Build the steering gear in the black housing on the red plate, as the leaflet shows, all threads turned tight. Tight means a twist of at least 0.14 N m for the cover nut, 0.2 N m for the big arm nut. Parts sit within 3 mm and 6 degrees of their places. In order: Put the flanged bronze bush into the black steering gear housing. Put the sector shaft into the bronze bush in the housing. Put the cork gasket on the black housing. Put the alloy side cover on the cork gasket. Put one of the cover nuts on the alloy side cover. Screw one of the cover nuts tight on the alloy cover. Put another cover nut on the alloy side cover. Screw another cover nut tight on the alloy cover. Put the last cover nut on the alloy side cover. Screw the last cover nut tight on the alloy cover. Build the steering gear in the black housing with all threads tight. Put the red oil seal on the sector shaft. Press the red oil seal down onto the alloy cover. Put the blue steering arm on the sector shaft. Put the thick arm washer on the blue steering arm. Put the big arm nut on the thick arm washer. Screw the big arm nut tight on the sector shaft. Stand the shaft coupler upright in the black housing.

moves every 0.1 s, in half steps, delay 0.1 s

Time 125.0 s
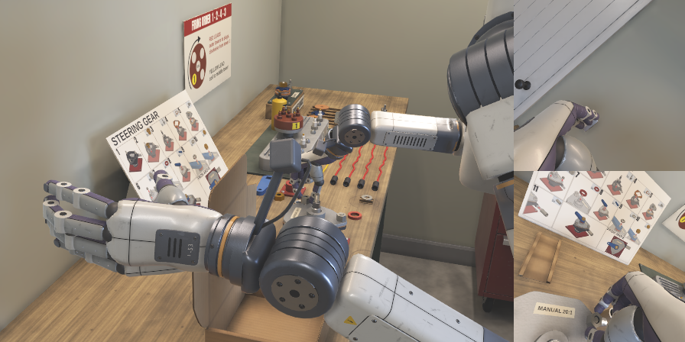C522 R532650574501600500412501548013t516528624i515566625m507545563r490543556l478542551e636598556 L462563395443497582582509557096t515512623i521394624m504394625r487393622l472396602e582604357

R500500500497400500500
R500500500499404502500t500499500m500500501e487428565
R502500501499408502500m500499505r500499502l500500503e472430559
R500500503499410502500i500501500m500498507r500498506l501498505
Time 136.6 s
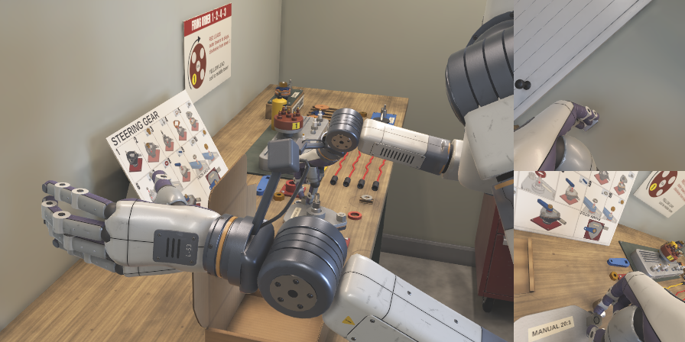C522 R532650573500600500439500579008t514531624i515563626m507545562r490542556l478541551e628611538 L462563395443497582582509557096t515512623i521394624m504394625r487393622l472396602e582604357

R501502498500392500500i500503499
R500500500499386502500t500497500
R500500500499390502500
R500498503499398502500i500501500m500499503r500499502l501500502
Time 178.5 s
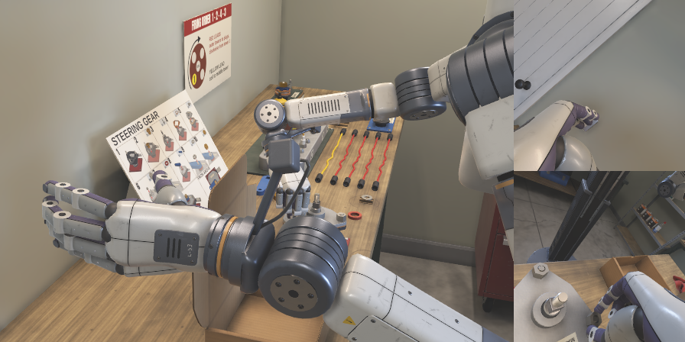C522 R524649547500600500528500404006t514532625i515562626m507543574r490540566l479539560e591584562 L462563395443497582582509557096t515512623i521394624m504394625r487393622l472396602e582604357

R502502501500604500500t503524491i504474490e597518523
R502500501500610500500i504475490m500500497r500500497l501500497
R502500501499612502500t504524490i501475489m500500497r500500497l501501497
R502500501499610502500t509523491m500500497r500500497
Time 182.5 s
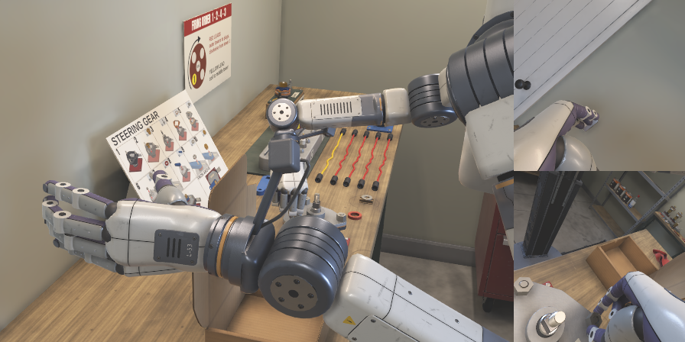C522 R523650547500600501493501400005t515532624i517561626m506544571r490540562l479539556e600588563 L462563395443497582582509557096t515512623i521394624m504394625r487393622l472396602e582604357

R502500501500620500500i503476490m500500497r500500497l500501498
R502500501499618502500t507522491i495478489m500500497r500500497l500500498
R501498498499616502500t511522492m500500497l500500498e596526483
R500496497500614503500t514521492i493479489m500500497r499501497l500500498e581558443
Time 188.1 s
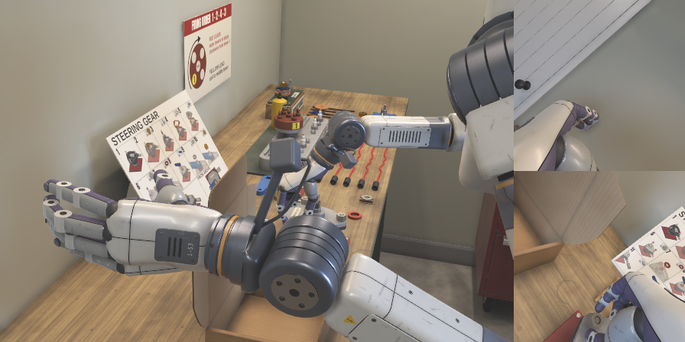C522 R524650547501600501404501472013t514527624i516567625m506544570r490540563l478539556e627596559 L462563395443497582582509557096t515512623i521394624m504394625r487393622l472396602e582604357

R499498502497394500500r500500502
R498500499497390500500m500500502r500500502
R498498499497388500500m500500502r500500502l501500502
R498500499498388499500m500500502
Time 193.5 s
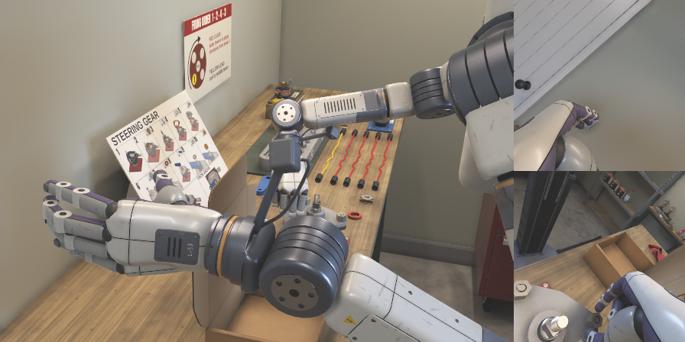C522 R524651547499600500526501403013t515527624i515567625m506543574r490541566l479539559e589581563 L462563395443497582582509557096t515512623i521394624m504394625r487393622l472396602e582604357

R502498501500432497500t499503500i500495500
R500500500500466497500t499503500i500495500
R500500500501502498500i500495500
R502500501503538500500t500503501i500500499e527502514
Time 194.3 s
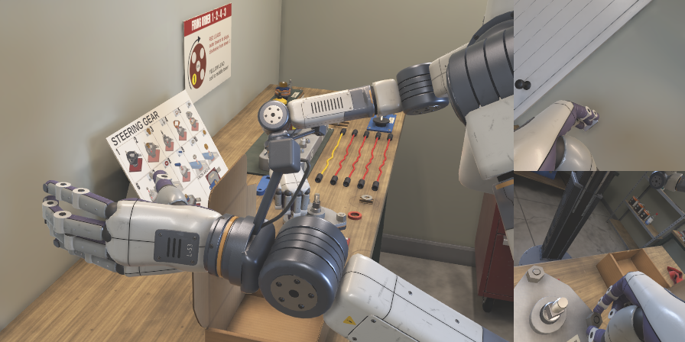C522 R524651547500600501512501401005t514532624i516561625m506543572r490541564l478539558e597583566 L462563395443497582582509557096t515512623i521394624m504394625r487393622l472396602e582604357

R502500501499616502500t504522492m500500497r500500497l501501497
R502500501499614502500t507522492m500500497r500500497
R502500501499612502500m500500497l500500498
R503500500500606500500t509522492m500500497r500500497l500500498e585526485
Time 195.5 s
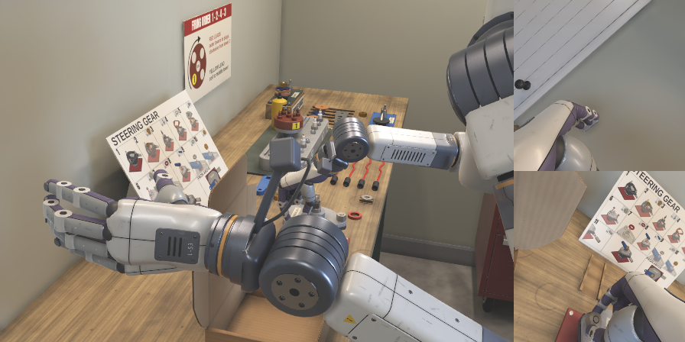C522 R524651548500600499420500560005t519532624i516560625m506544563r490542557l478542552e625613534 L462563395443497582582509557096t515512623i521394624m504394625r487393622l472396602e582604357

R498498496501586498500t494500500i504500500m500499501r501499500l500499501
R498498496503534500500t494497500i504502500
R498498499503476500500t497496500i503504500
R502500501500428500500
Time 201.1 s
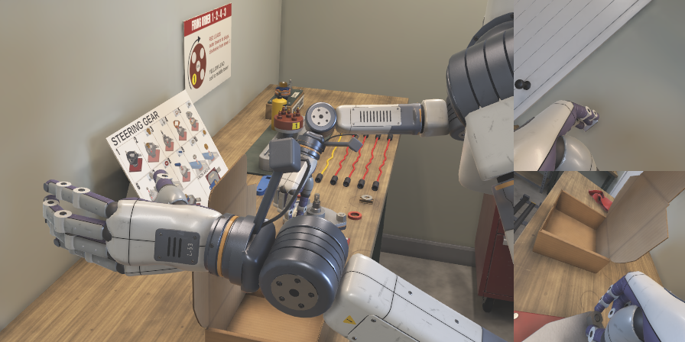C522 R524651547500600500426500432006t515533624i515564625m507544574r490540566l479539559e622595561 L462563395443497582582509557096t515512623i521394624m504394625r487393622l472396602e582605357

R500498500500598500500m500500497r500500497l501501497
R500498500502598501500t502522491i504477491m500500497r500500497l501500497
R498498499500598503500m500500497r500500497e523556428
R499498502500588503500m500500497r500500497l500500498
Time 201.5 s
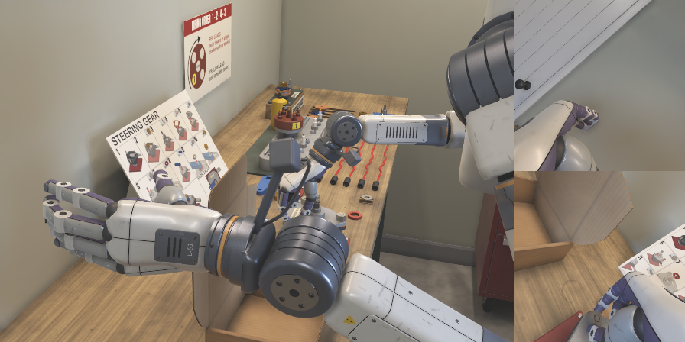C522 R524651547500600500400500494005t515534624i515562625m507544570r490540562l479539555e630603551 L462563395443497582582509557096t515512623i521394624m504394625r487393622l472396602e582604357

R499498502500574500500m500500497r500500497l500500498
R499498502501546498500
R499498502501520498500t503523491m500500497r500501498l500501498
hold
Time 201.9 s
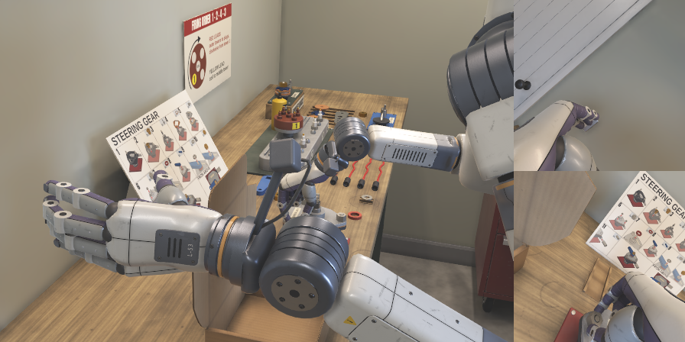C522 R524651547500600500407500537005t515533624i515562625m507544567r490540559l479539553e630610540 L462563395443497582582509557096t515512623i521394624m504394625r487393622l472396602e582604357

Rm500500497r500501498
hold
Rt501514496i502487496
R499498502500496500500t500502499i500498499m500500501r500500501
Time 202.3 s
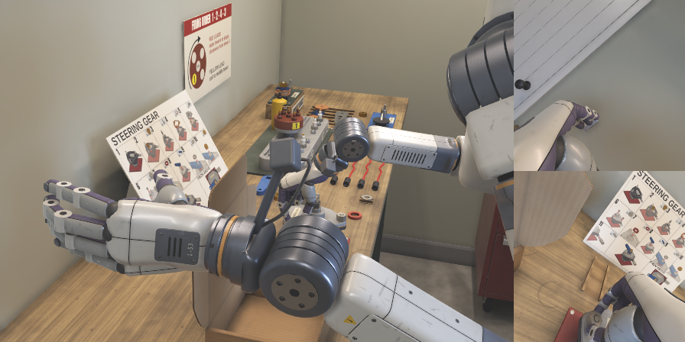C522 R524651547500600500407500537005t516533624i515562625m507544564r490541557l479540552e629610540 L462563395443497582582509557096t515512623i521394624m504394625r487393622l472396602e582604357

R499498502500492500500t500498500i500502500
R499498502500490500500t500497500i500504500
R500500500500484500500t500497500i500504500
R501500498500468500500i500502500
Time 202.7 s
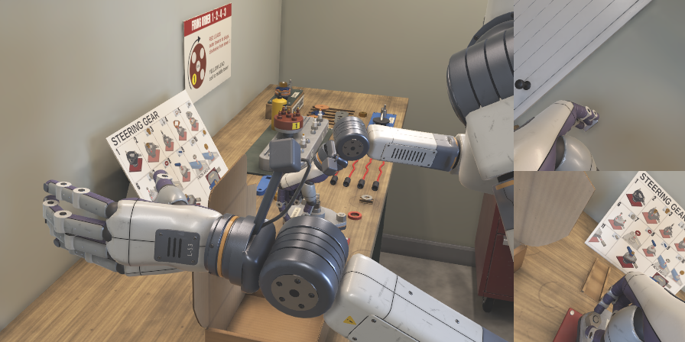C522 R524650547500600500405500532010t516530624i515565625m507544565r491541558l479540552e630609543 L462563395443497582582509557096t515512623i521394624m504394625r487393622l472396602e582604357

R501502498500446500500t500498500m500500501l500500501
R500502500500420500500t500498500m500499505r500500502l500498502
R500502500498402499500i500501500m499500506r499501504l500499505
R500500503498394499500m500498504r499500504l500499504e462444566
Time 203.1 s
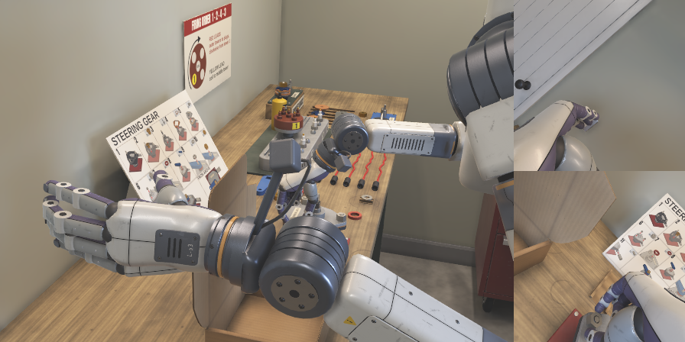C522 R524651547500600501401500489012t516527624i515566625m507543568r491541559l479539553e628599557 L462563395443497582582509557096t515512623i521394624m504394625r487393622l472396602e582604357

R499500502497400500500m500499503r500500504l501500503
R498498499499410502500t499499500m500500502r500500503l501500502
R500498497499430502500m500500502r500500502
R501498498499462502500m500500502r500500502l500500502
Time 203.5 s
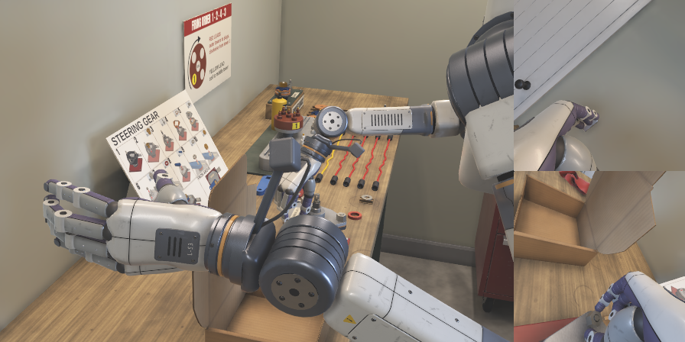C522 R524651547500600501429500429014t515527624i515567625m507543572r490541564l479539558e618593562 L462563395443497582582509557096t515512623i521394624m504394625r487393622l472396602e582604357

R501500498498486499500m500501502
hold
R500500500500500500500t500504500i500496500r500499501
hold
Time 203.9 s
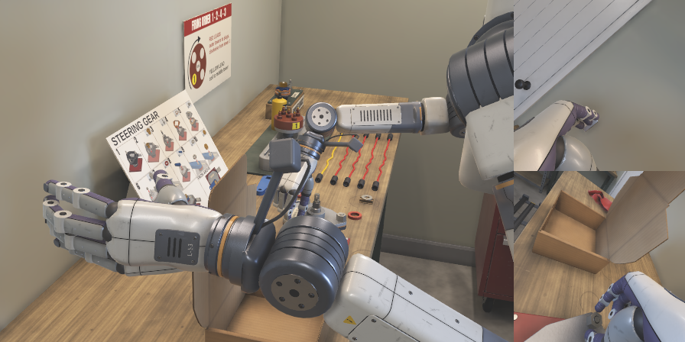C522 R524651547500600500437500422014t515526624i515567625m507543574r490541565l479539559e617593562 L462563395443497582582509557096t515512623i521394624m504394625r487393622l472396602e582604357

Rt500504500
Rt500504500i500496500
hold
Rt500504500i500496500
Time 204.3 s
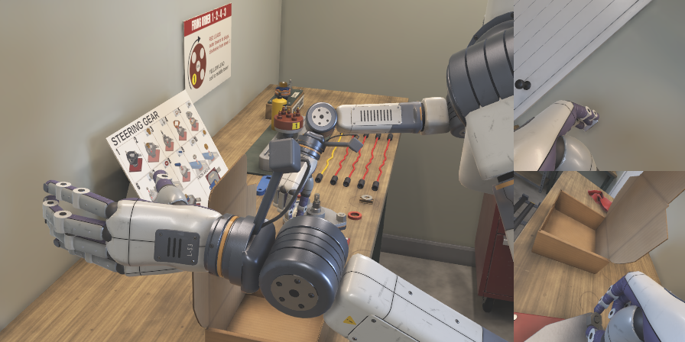C522 R524651547500600500437500422007t515531624i515563626m507544574r490540566l479539559e617593562 L462563395443497582582509557096t515512623i521394624m504394625r487393622l472396602e582604357

Rt501507498i501493498
Rt502518494i503482493m500500497r500500497l500501498
Rt503528488i505472487l501500497
Rt503528488i505472487m500500497r500500497l501501497
R500500500500508500500t503529488i505471487m500500497r500500497l501501497
R500500500500532500500m500500497r500500497
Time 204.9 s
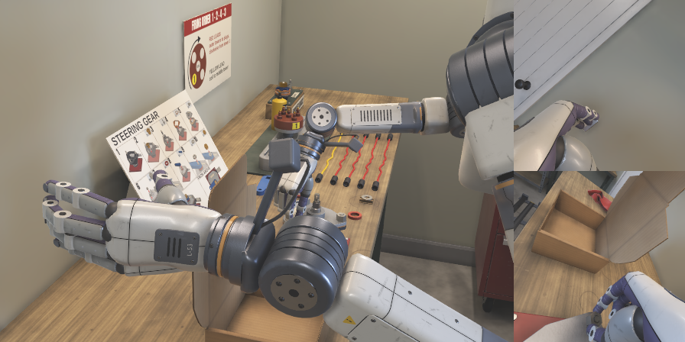C522 R524651547500600500436500423004t515534624i517561625m507544570r490540562l479540556e617593562 L462563395443497582582509557096t515512623i521394624m504394625r487393622l472396602e582604357

R500500500500552500500m500500497r500500497l500500498
R502500501500556500500t505529487m500500497r500500497l500500498
R500500503500550500500
R499500502500542500500m500500497r500501498l500501498
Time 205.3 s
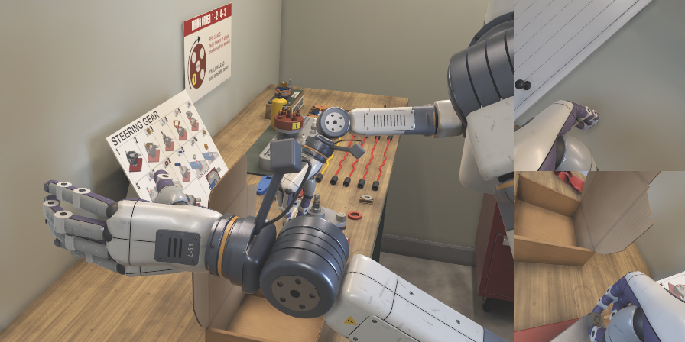C522 R524651547500600500413500451004t512534624i517561625m507544566r490540559l479540553e624594561 L462563395443497582582509557096t515512623i521394624m504394625r487393622l472396602e582604357

R499500502500538500500
R499500502500532500500
R499500502500528500500t508529487m500501498r499501499l500501499
R499500502500524500500
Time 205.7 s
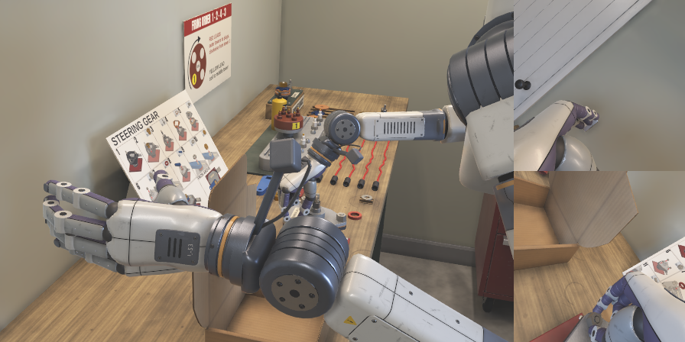C522 R524651547500600499404500472004t512534624i517561625m507544564r490541558l478541552e628596559 L462563395443497582582509557096t515512623i521394624m504394625r487393622l472396602e582604357

R499500502500522500500
R499500502502520501500t510529487r500501499
R500500503502520501500
R500500503500520500500
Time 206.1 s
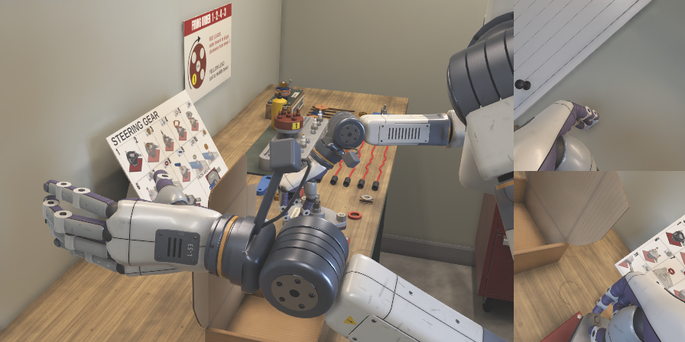C522 R524651547499600500401499487004t512533624i517560625m507545563r490542557l478542551e630599556 L462563395443497582582509557096t515512623i521394624m504394625r487393622l472396602e582604357

R500500503501518498500
R499500502501516498500
R499500502500514500500
R500500503500514500500t511530487i504473487r500501499
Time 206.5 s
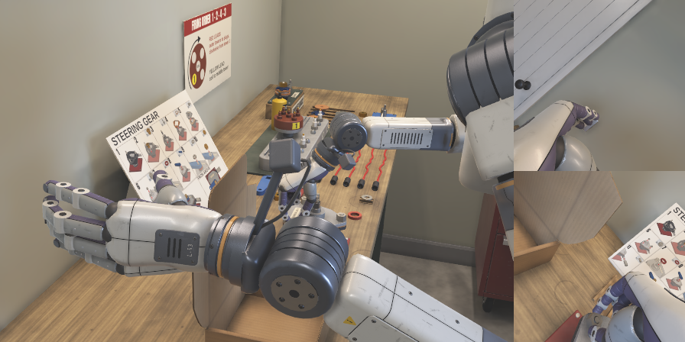C522 R524651547500600500400500498004t512533624i517560625m507545563r490542556l478542551e630601554 L462563395443497582582509557096t515512623i521394624m504394625r487393622l472396602e582604357

R500500503500514500500
R500500503500512500500
R500500503500508500500
hold
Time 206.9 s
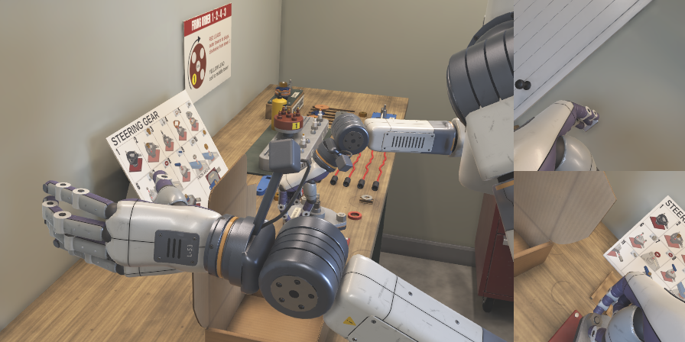C522 R524651547499600500400499505005t512533624i516560625m507545563r490543556l478542551e630602552 L462563395443497582582509557096t515512623i521394624m504394625r487393622l472396602e582604357

R500500503501502498500t512530487i505474488
hold
hold
R502500501500506500500
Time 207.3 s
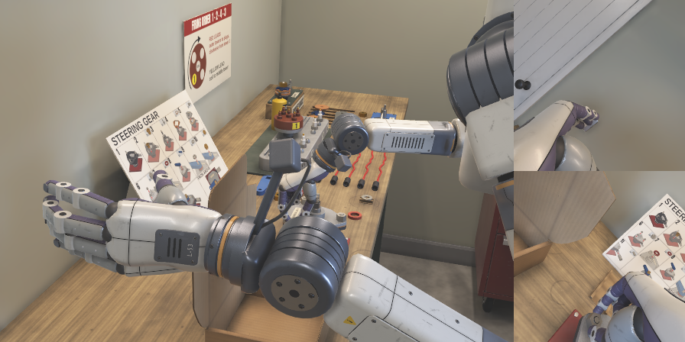C522 R524651547500600500400500506005t513533624i517560625m507545563r490543556l478542551e630602552 L462563395443497582582509557096t515512623i521394624m504394625r487393622l472396602e582604357

R502500501500512500500
R502500501500514500500t512530486
R502500501500514500500
R502500501500512500500
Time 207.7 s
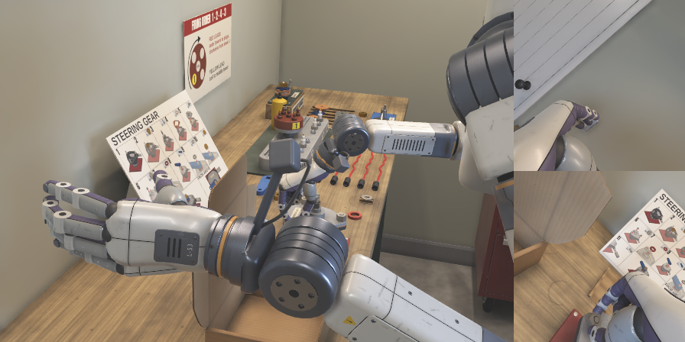C522 R524651547500600500401500514005t513533624i517560625m507545563r490543556l478542551e631604550 L462563395443497582582509557096t515512623i521394624m504394625r487393622l472396602e582604357

R500500500500510500500
hold
Rt514530486
hold
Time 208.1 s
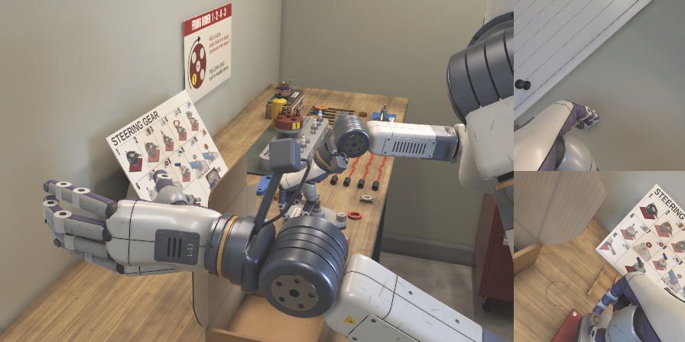C522 R524651547499600500402499518005t513533624i517560625m507545563r490543556l478542551e630605548 L462563395443497582582509557096t515512623i521394624m504394625r487393622l472396602e582604357

hold
R502500501500508500500
R502500501500512500500
R500500500500514500500
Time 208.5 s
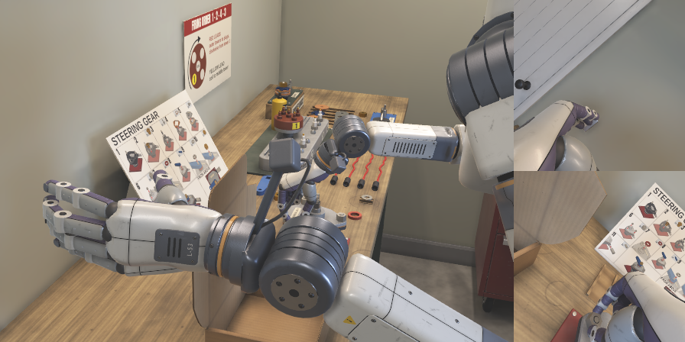C522 R524651547499600500402499521005t513533624i517560625m507545563r490543556l478542551e631606547 L462563395443497582582509557096t515512623i521394624m504394625r487393622l472396602e582604357

R500500500500514500500
R500500500500514500500
R500500500500512500500t515531486
hold
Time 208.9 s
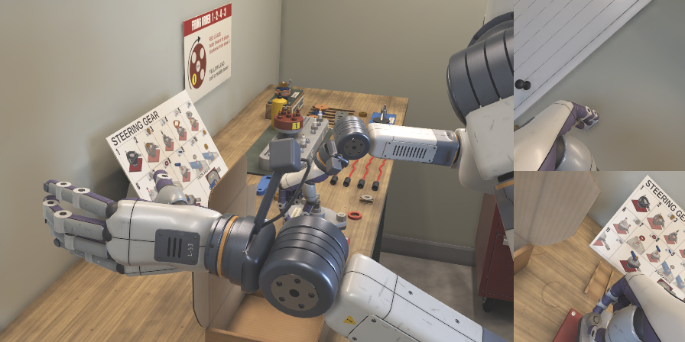C522 R524651547499600500404499529005t513533624i517560625m507545563r490543556l478542551e630607545 L462563395443497582582509557096t515512623i521394624m504394625r487393622l472396602e582604357

hold
R500500500501494498500t512524491i502480492
R500500500501486498500t504508498i500493498
R502500501500480500500t500499500i500501500
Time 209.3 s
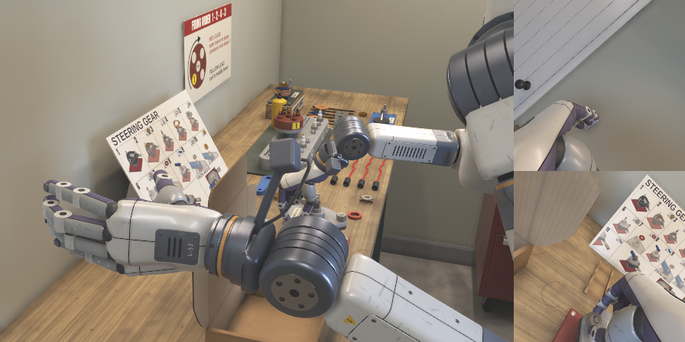C522 R524651547500600500403500525006t513532624i516561625m507545563r490543556l478542551e630606546 L462563395443497582582509557096t515512623i521394624m504394625r487393622l472396602e582604357

R502500501498476499500t500497500i501503500
R502500501498478499500t501495500i501505500
R500500500500482500500t502493500i500506500m500499505r500500503l501498502
R500500500t502496500i499506500m500498507r500499504l500498505
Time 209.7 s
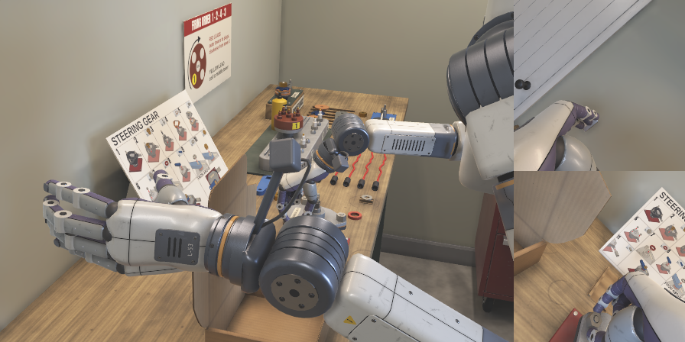C522 R524651547500600500400500510013t513527624i517566625m507544564r490543556l478541551e630603551 L462563395443497582582509557096t515512623i521394624m504394625r487393622l472396602e582604357

R500498500i498502500m499499509r500498507l500499504
R500482500r500499504l500499503
R500462500m500501504r500501503l500500502
R500438500r500500502
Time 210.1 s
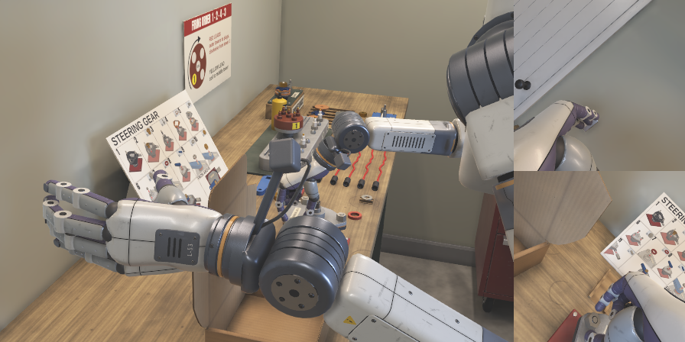C522 R524647547500600500400500509016t515525624i515569625m506543572r490541562l478539556e630602552 L462563395443497582582509557096t515512623i521394624m504394625r487393622l472396602e582604357

R502426501i499500500l501500502
R504432501500500503500i500501500m500500501r500500502
R512450501503502507500t500499500r500500502l500500502
R520468502508508513500l500500502
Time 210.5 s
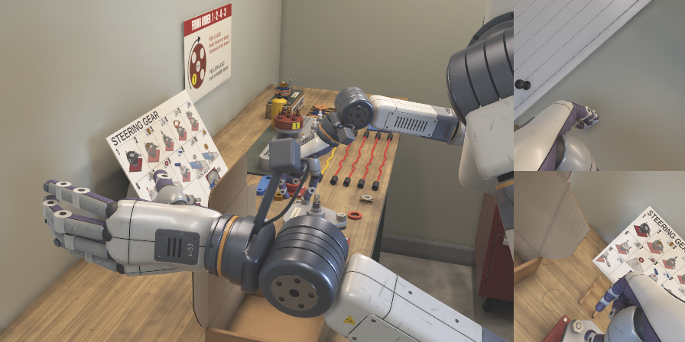C522 R525634547497600501400497509016t515525624i515569625m507544574r490541565l479539558e631599555 L462563395443497582582509557096t515512623i521394624m504394625r487393622l472396602e582604357

R528480503512514521500i500499500r500499501
R534488505514516528500
R535492503515518531500
R535494503514518532500
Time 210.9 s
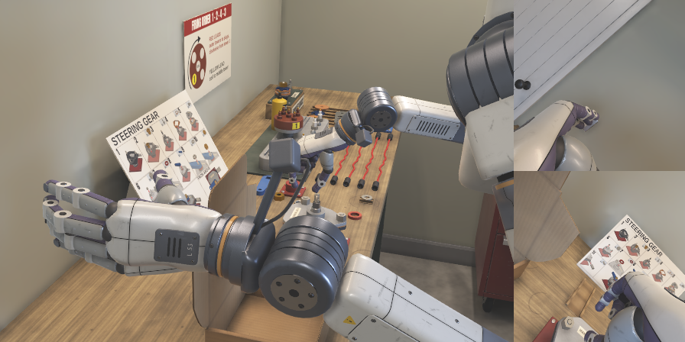C522 R530631549481597511404479519017t514525624i515569625m507544574r490541566l478539560e644600550 L462563395443497582582509557096t515512623i521394624m504394625r487393622l472396602e582604357

R535496503512520531500
R538500505509522529500
R544504507506524526500
R550508509499526519500
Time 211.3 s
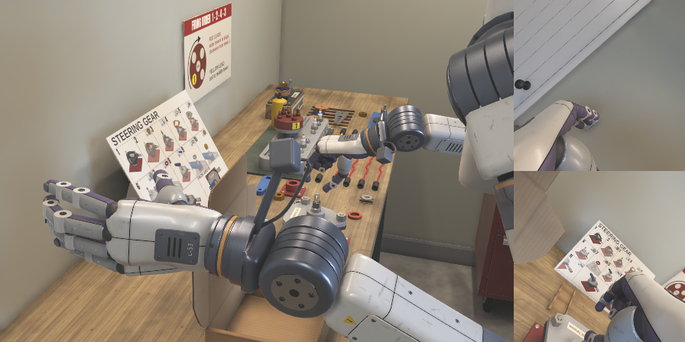C522 R537630550463591521414458531017t514525624i515569625m507544574r490540566l479539560e659604535 L462563395443497582582509557096t515512623i521394624m504394625r487393622l472396602e582604357

R551514512490530507500
R542520513484528495500
R531524512479526485500
R522526511476522478500
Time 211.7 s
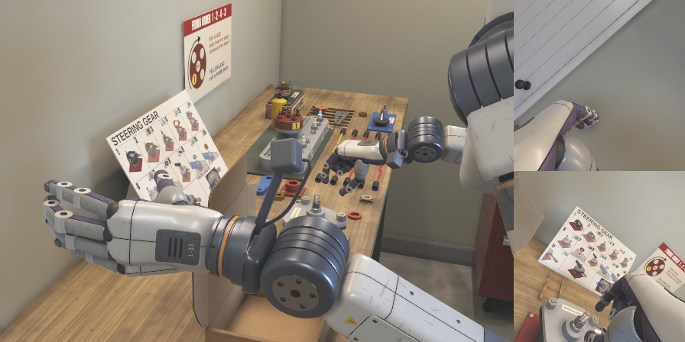C522 R547634553468593519422463550017t514525624i515569625m507544574r490540566l479539560e664606524 L462563395443497582582509557096t515512623i521394624m504394625r487393622l472396602e582604357

R514528508475522477500
R511532505478520476500
R508534503480518476500
R506534502484514481500
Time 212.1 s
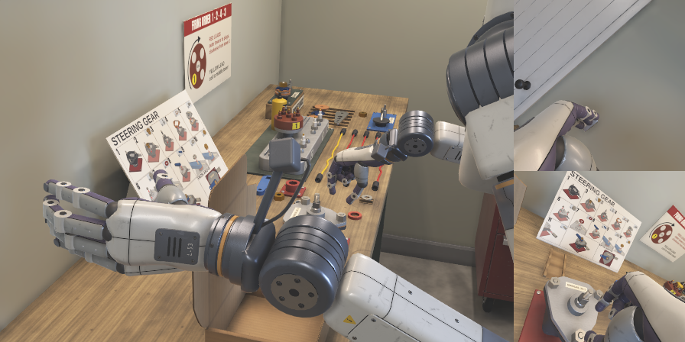C522 R550640553486599507426485566017t514525624i515569625m507544574r490540566l479539560e657609524 L462563395443497582582509557096t515512623i521394624m504394625r487393622l472396602e582604357

R502532501489510487500
R502522501496504492500
R499508502498502496500
hold
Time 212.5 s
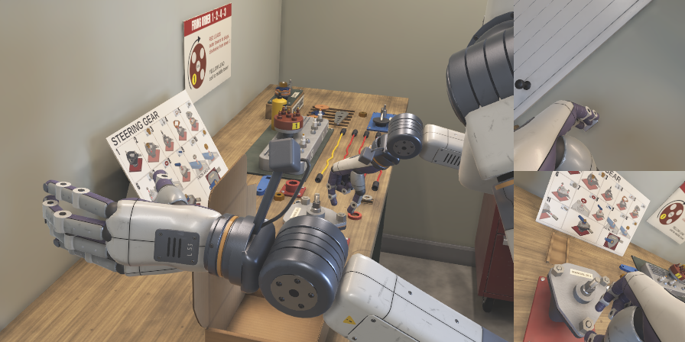C522 R550645554493600502428493570017t514525624i515569625m507544574r490540566l479539560e654611524 L462563395443497582582509557096t515512623i521394624m504394625r487393622l472396602e582604357

hold
hold
R500512500
R501524498502498501500
R501530498
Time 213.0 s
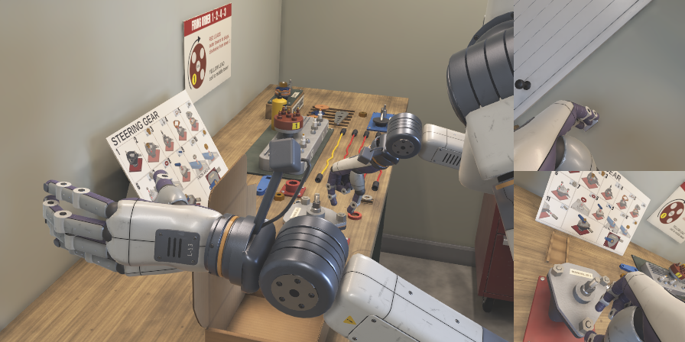C522 R550646554492600502429493570017t514525624i515569625m507544574r490540566l479539560e654611523 L462563395443497582582509557096t515512623i521394624m504394625r487393622l472396602e582604357

R500526500
R500516500
R498506499
hold
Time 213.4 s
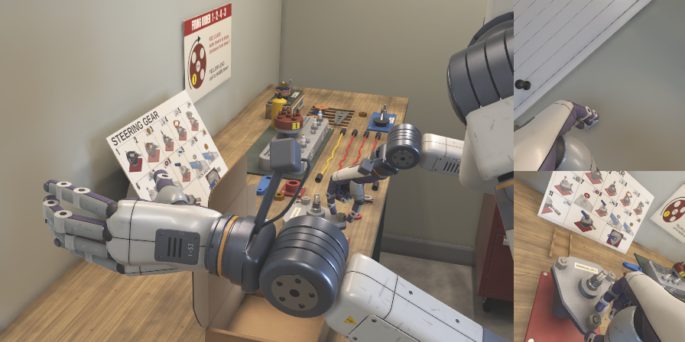C522 R551651553492600503428492569017t514525624i515569625m507544574r490540566l479539560e654611522 L462563395443497582582509557096t515512623i521394624m504394625r487393622l472396602e582604357

Rt501504500i500495500
hold
Ri500495500
Rt500503500i500494500
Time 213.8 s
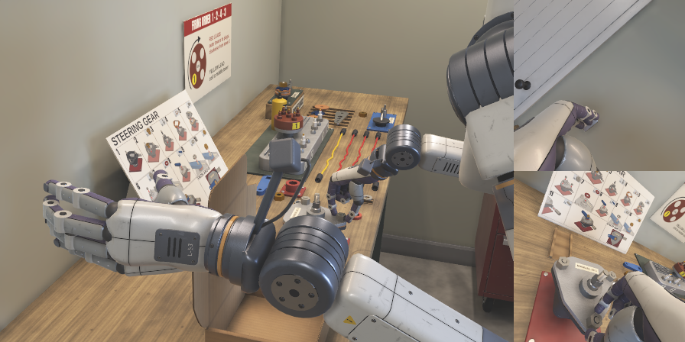C522 R550651553492600503428492569011t515528624i515564626m507544574r490540566l479539560e654611522 L462563395443497582582509557096t515512623i521394624m504394625r487393622l472396602e582604357

Rt500503500
Ri501494500
Rt500503500i500499499
Rt500505499i501492498
Rt501517495i503481493m500500497r500500498l500500498
Rt503527489i506470486r500500497l501500497
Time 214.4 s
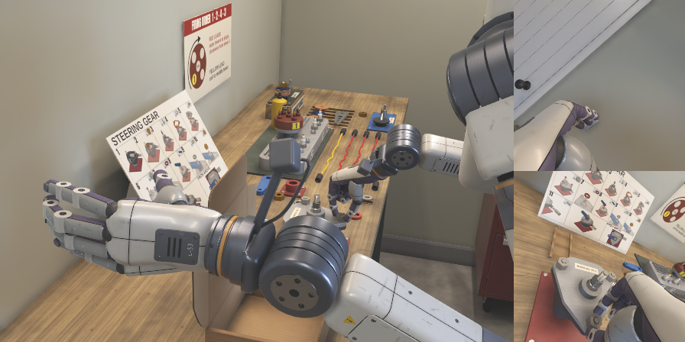C522 R550650553492600503428492569006t515531624i515560626m507544573r490540565l478539559e654611522 L462563395443497582582509557096t515512623i521394624m504394625r487393622l472396602e582604357

Rt503528488i506469485m500500497
R501500498500512500500t503529488i506469485m500500497r500500497l501501497e493506490
R500500500497524500500m500500497r500500497
R500500500497528500500m500500497l500500498
R500500500497526500500m500500497r500500497l500500498
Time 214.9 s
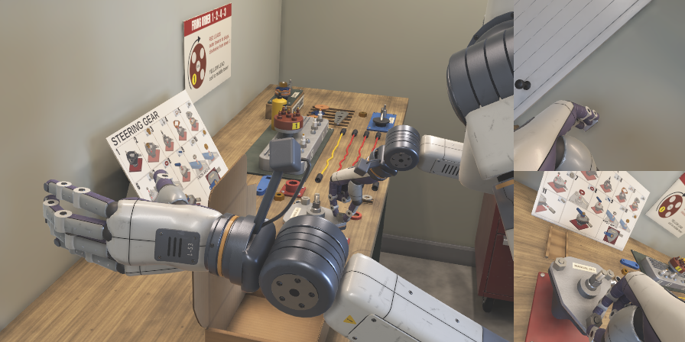C522 R550651553492600502436493576005t514532624i516559626m507544569r490540561l479540555e651614518 L462563395443497582582509557096t515512623i521394624m504394625r487393622l472396602e582604357

R503500500500524500500
R503500500500522500500t507529488m500500497r500501497l500501498
R502500501498520499500
R502500501497518500500m500500497l500501498
